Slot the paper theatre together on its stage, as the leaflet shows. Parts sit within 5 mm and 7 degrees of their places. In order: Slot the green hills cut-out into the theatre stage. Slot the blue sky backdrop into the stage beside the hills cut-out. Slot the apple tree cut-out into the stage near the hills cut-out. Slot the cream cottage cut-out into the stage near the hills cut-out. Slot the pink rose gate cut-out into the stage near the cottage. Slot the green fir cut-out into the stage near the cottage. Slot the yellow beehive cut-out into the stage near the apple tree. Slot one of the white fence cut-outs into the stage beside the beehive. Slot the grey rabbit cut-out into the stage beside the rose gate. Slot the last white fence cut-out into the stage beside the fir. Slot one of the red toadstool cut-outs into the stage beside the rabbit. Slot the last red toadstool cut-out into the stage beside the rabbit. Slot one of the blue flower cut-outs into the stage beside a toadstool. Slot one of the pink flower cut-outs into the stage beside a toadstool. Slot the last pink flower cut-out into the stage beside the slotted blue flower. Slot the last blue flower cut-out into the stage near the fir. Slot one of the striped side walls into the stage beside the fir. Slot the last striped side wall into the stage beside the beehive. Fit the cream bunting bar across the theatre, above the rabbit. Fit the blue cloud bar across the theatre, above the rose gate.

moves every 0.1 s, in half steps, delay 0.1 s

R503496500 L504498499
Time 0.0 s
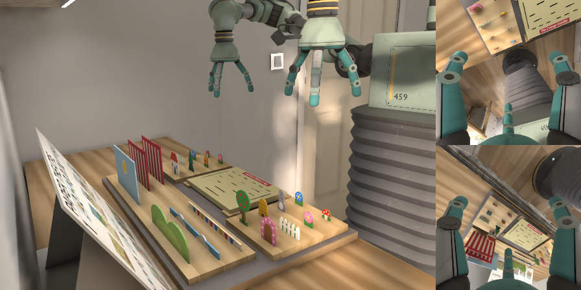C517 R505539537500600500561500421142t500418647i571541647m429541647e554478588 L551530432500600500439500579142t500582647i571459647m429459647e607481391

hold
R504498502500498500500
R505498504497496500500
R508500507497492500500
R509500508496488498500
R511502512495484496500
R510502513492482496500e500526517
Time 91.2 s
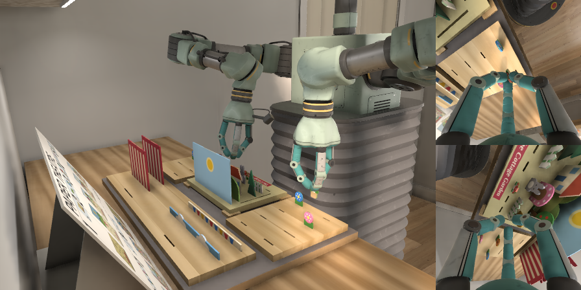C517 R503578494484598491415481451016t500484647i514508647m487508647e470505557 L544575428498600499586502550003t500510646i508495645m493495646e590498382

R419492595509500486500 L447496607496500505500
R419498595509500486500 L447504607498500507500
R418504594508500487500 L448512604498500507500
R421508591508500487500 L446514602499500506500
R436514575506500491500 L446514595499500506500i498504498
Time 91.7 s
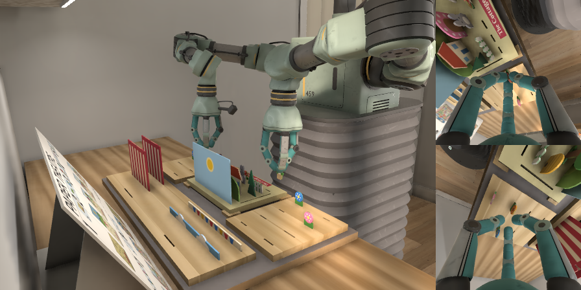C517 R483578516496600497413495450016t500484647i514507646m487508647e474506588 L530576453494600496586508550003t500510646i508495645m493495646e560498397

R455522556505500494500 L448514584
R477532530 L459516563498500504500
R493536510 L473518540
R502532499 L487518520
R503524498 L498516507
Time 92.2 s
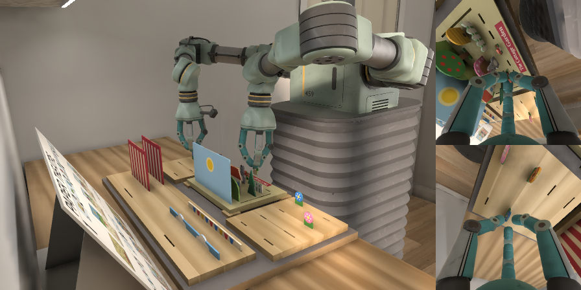C517 R475585526501600500413500450016t500484647i514507646m487508647e476510594 L520580469492599494586510550003t500510646i508495645m493495646e546501409

R503512498 L503510500
hold
hold
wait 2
Li499505498m502506497
hold
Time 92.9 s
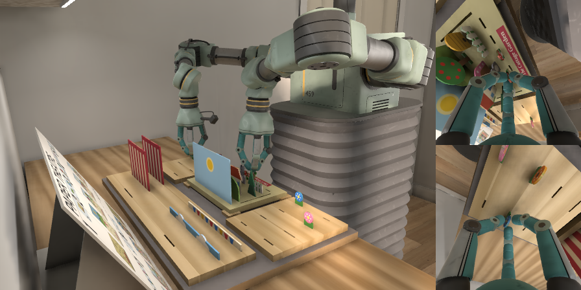C517 R475588526500600500413500450016t500484647i514507646m487508647e476511594 L519582470491599494586511550003t500510646i508495645m493495646e545502409

hold
hold
hold
R503496498 L503498498
R505496496 Lm502505499
hold
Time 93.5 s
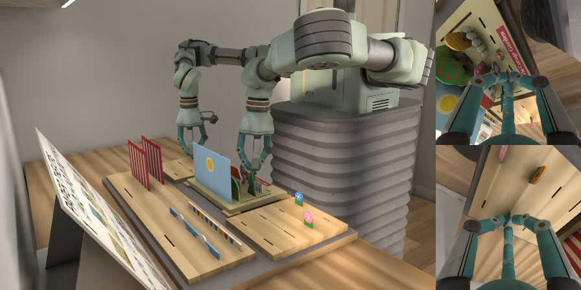C517 R475588526500600500413500450016t500484647i514507646m487508647e476511594 L519582469491599494586510550003t500510647i508495645m492496646e546502409

hold
hold
L507506502501502502500
L509512506
L510516503
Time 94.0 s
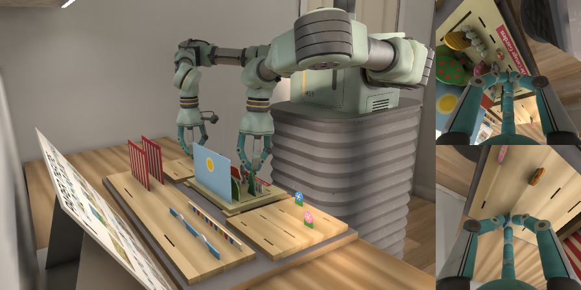C517 R475588526500600500413500450016t500484647i514507646m487508647e475511594 L520583470491599495586511549003t500510647i508495645m493496646e545503409

L506512501
L503510498
L502508496
L500508497496500508500
L500510497491500514500
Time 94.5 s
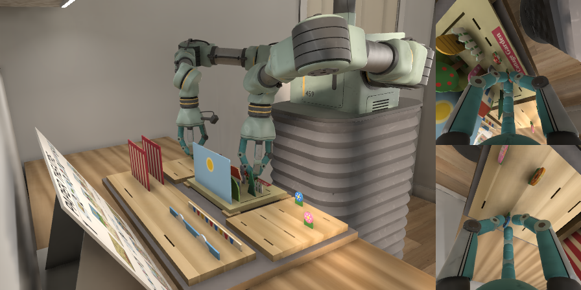C517 R475588526500600500413500450016t500484647i514507646m487508647e475511594 L520586470490599495586511549003t500510647i508496645m493496646e545505409

L502516499489500518500
L500518497489500518500
L499512498494500515500t500493497i500503500m501505498
L502506499
Lt500494498i496503498m505503497
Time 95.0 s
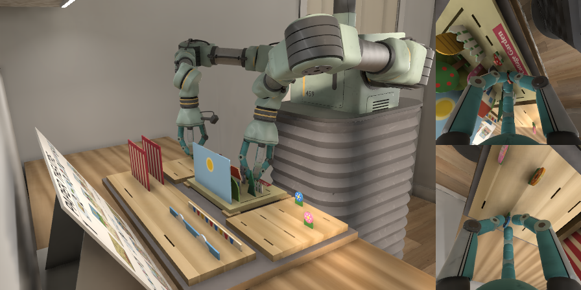C517 R475588526500600500413500450016t500484647i514507646m487508647e475511594 L519589469478597488584526548003t500510647i508495646m493496646e542505413

hold
hold
hold
hold
hold
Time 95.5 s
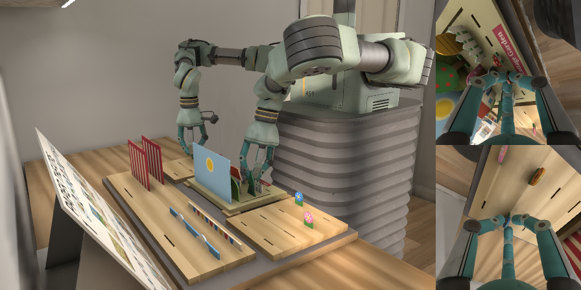C517 R475588526500600500413500450016t500484647i514507646m487508647e475511594 L519589469477597488584526548003t500510647i508494646m494494646e542505413

hold
hold
hold
hold
hold
hold
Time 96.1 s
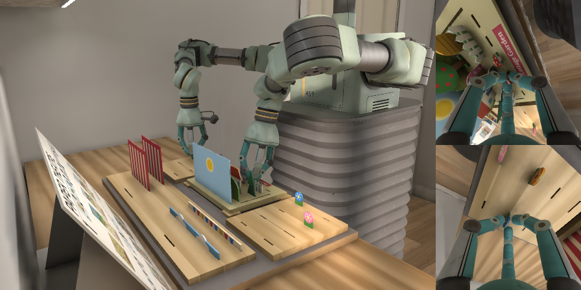C517 R475588526500600500413500450016t500484647i514507646m487508647e475511594 L519589469477597488584526548003t500510647i508494646m494494646e542505413

hold
R503500500t500503500i497499500m503498500 L502496499t500495497i496504497
R504500502t500505500i496498500m505497500 Lt500497498i498503498m502503498
Ri496498500 Lt500502499i502500500m497500499
Rt500505500i495498500m505497500 L500494497t500505500i505498501m493498500
R503488498t500501500i495498500 L502486499t500505500i506498501m493498501
R503478498i495497500m501500500 L506478501t500504500m494498501
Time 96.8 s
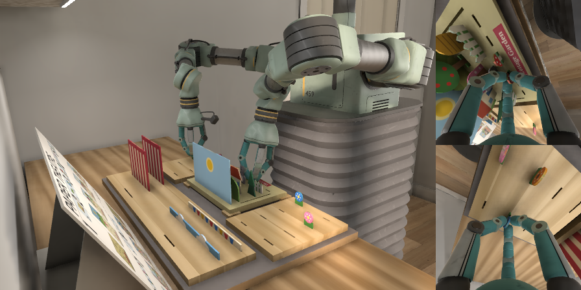C517 R475588526500600500413500450006t500489647i510506647m491505648e476511594 L519589469477597488584526548009t500513646i510493646m490493646e542504413

R503464498i495496500m500500499 L510468500m498499501
R506456498t500505498i497498498m505497497 L512462493499500498500
R518452487t500508496i494496495m509494495 L522460469500500497500i499500500
R533456471 L529464438504500495500t500499500
R555462444501500502500t500507497m507494496 L537472410506500491500
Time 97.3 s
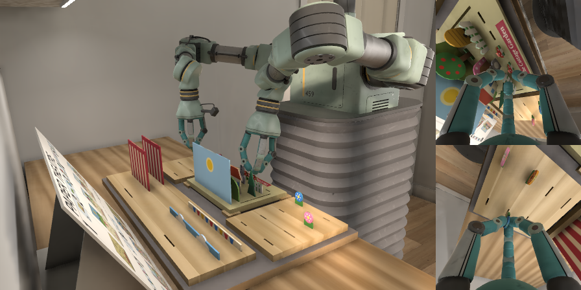C517 R477579524500600500413500450002t500489646i506504646m493505646e476506592 L523580464479597488584524548016t500516646i513492646m487492647e549498407

R574468422500500503500 L541478387506500488500
R585476409 L542486379508500487500
R586486408498500501500 L539490379509498486500
R582496406498500501500 L538494380508498484500i501500500
R578504407 L536496381508500484500
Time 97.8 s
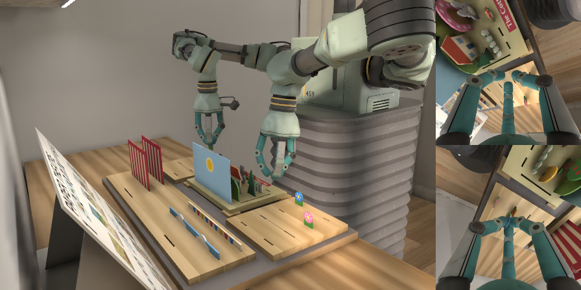C517 R494574506498600500413498450002t500490647i507504646m494505647e471503568 L531578440489599494586513550015t500515646i513492646m487492647e578497386

R573508408498500501500 L539502381506500485500
R567512415498500501500 L540508386506500488500
R553514433m505494496 L535516407503500490500
R538518454 L527522432502500493500
R520518477 L515530466
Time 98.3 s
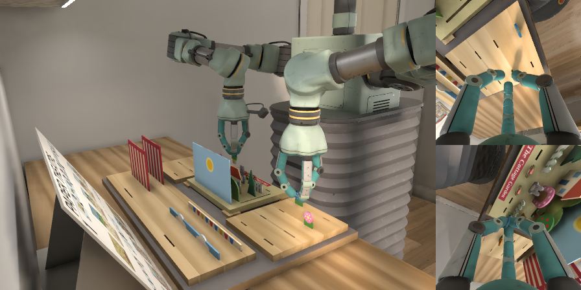C517 R509577486497600500413497450002t500490647i506504646m493504646e472505542 L540580414499600500587501550015t500515646i514492646m487492647e599500379

R508518494497500500500 L504536489
R500512503i494496496m508495496 L500532503
R498504504498500501500 L501524504
L502512503
hold
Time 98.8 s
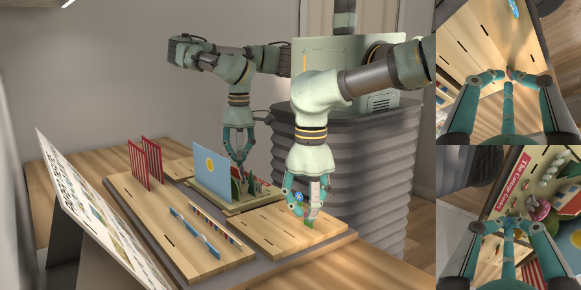C517 R510580484497600498413497450002t500490647i506505646m494505647e472507540 L541587411500600500587500550015t500515646i514492646m487492647e599504378

L501498502
hold
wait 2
R502498503
hold
hold
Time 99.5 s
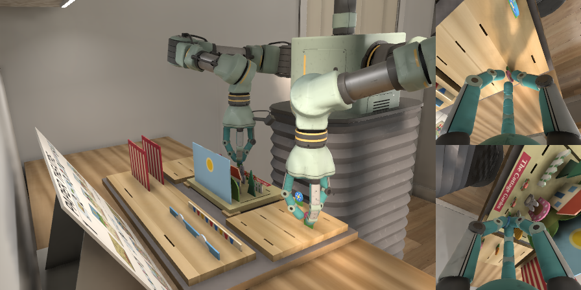C517 R511580484497600498413496450002t500490647i507505646m494505647e472507540 L541588410500600500587500550015t500515646i514492646m487492647e599504378

hold
hold
R499498506 L499496506
hold
hold
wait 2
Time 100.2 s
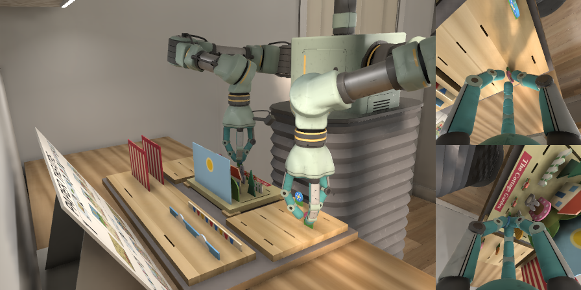C517 R511580484497600498413496450002t500490647i507505646m494505647e472507540 L541588411500600500587500550015t500515646i514492646m487492647e599504378

R502506503
R504514505
R504516505
R501512504m507494495
R500508503
R498508504
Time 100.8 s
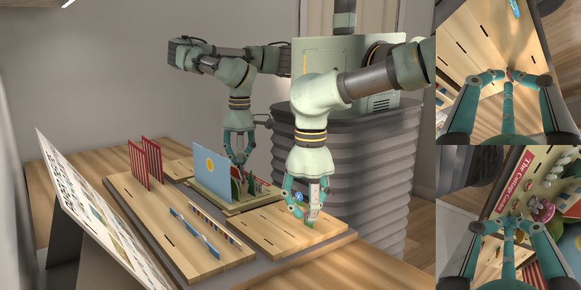C517 R511584484497600498413497450002t500490647i507505646m494504646e472509540 L541588411500600500587500550015t500515646i514492646m487492647e598504378

R501510504496500508500
R502512503492500513500
R502512503490500517500
R502512503490500517500
R502508503492500513500
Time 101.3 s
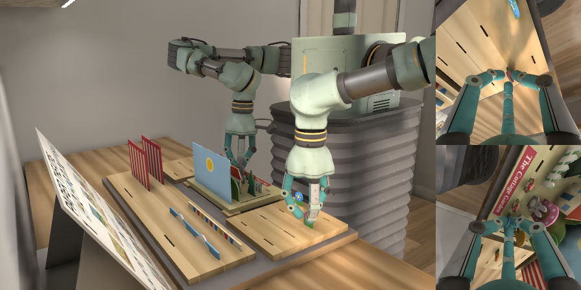C517 R510586484489599494414487450001t500490647i507505646m494504646e472510538 L541588411500600500587500550015t500515646i514492646m487492647e599504378

hold
hold
hold
R500498503t500505498i495496497m506495497 L501500504t500496500i496502500m505503499
Rt500501499i500499499m501498499
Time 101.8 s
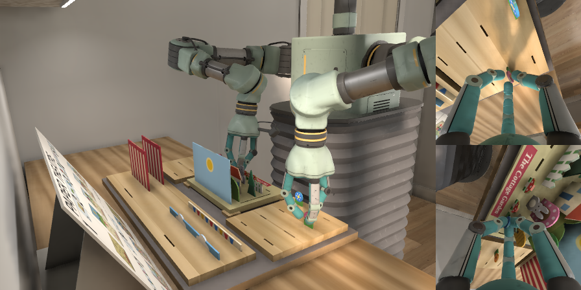C517 R511587484484598491415482451001t500490647i506505646m494505646e472510537 L541588411500600500586500550015t500515646i514492646m487492647e598504378

Rt500496500i505502500m495502500 Lt500496500i496502500m505503500
R498496501t500495500i507503500m493503500 Lt500496500i496503500m504502500
R500488503t500495500i507503500m492503500 L501488504t500501500i496503500m499500500
R502478503m495502500 L502478503i495503500m499500500
R506468505t500499500i501500500m498501500 L502464503t500499499i499501499m501501499
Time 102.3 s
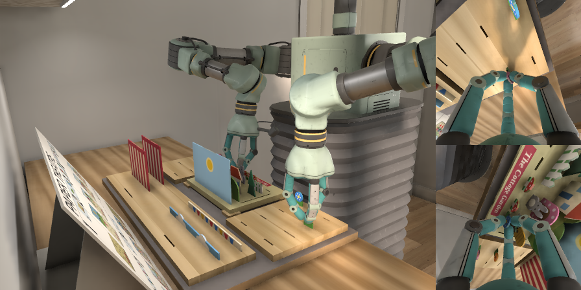C517 R510586484485598492415482451015t500485647i513508646m487508646e473508538 L541587411500600500587500550006t500512647i509495647m491494647e599504378

R507460510 L500454507t500494498i496502497m506504497
R497452530502500496500 L493450520t500491497i495504496m509505496
R485450551504500492500e490478570 L485452541t500493497m507505496
R465458576506500488500 L474462572
R452474593508500487500 L465470601498500501500m505505497
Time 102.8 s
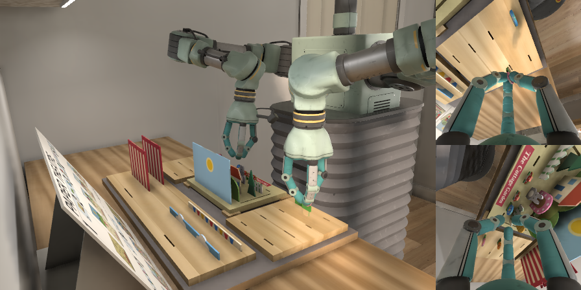C517 R509576490488599493414486451016t500484647i513508646m486508646e471503549 L539577415499600500586500550002t500510646i507495646m493495646e595498380

R444498602508500484500 L463482617t500495498
R448518598508500484500 L466490622
R460534580508500487500 L470498620500500503500
R475540556 L471504619e391496558
R489542528503500498500 L468508611
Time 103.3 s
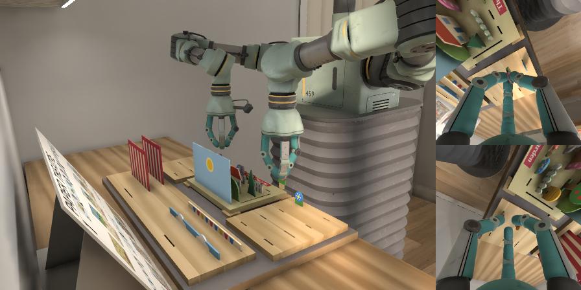C517 R498579512500600499413499450016t500484647i513508646m486508646e471507576 L530575443498600498586502550002t500511647i507495646m493495646e569495391

R497540510 L465510601500500503500
R501534502 L470514577t500494497i496505497m504505497
R503524498 L478516554
R504512499 L490518527
L498516511
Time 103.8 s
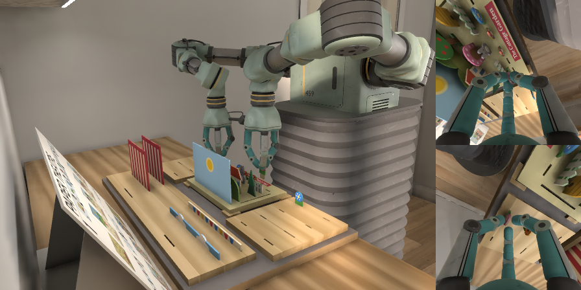C517 R496587514500600500413500450016t500484647i513508646m486508646e471511577 L523578462497600498586503550002t500511647i507496646m493496646e552497403

L503512500
hold
hold
hold
hold
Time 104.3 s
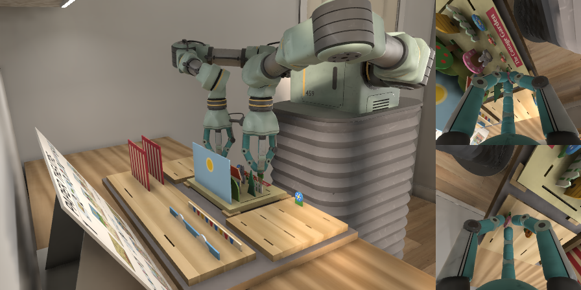C517 R497588514500600500413500450016t500484647i513508646m486508646e471511577 L523580463497600498586503550002t500511647i507496646m493496646e552499403

L503496500i497505498m504506497
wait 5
R503498498 L503498498
L503500498
R503496498
R503496498
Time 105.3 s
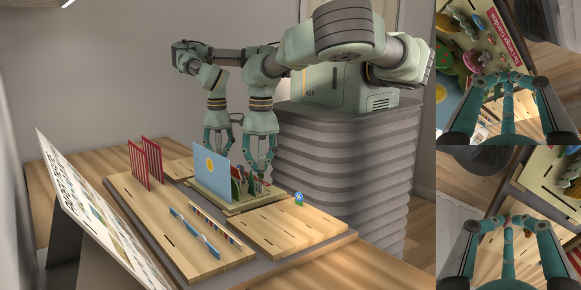C517 R497588514500600500413500450016t500484647i513508646m486508646e471511576 L523580462497600498586503550002t500511647i507496646m493496646e552499403

hold
hold
L504506502
L505512504
L506514501
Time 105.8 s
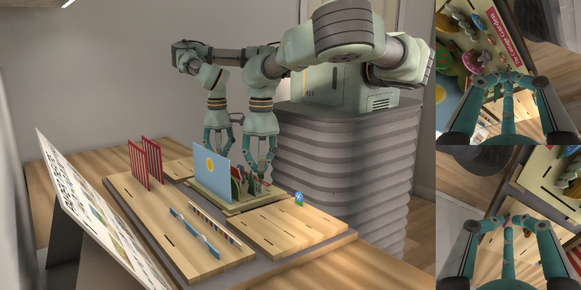C517 R497588514500600500413500450016t500484647i513508646m486508646e471511576 L523582463497600498586503550002t500511647i507496646m493496646e552500403

L504512499
L503510498
L503510498
L502510499496500508500
L503512500492500513500
